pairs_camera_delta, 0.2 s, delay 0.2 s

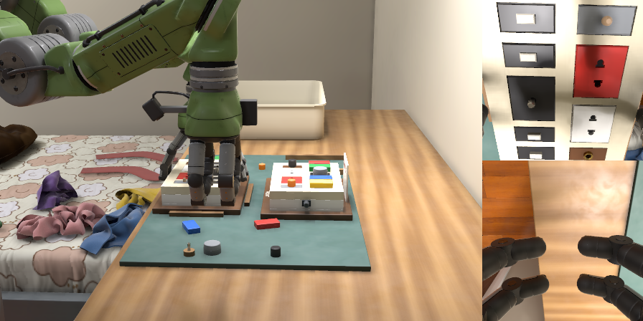R -31 54 858, 1 96 27, 8 -27 96, 24, tips 18 -20 130, 18 20 130, -18 20 131, -18 -20 131. L -73 25 1309, 2 97 26, -100 -1 9, 126, tips 18 79 144, 18 -78 144, -18 -78 144, -18 78 144. Base. Camera 430, -2 -96 -27

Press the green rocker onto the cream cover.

R: position x=+0 y=+0 z=+0 rotation rx=+0.0 ry=+0.0 rz=-0.1 grip=+1 thumb thumb_x=+0 thumb_y=+0 thumb_z=+0 index index_x=+0 index_y=+0 index_z=+0 middle middle_x=+0 middle_y=+0 middle_z=+0 ring ring_x=+0 ring_y=+0 ring_z=+0 | L: position x=+3 y=-29 z=+14 rotation rx=+0.3 ry=+4.4 rz=+1.2 thumb thumb_x=+0 thumb_y=+0 thumb_z=+0 index index_x=+0 index_y=+0 index_z=+0 middle middle_x=+0 middle_y=+0 middle_z=+0 ring ring_x=+0 ring_y=+0 ring_z=+0 | base forward=+0 left=+0 turn_left=+0.0
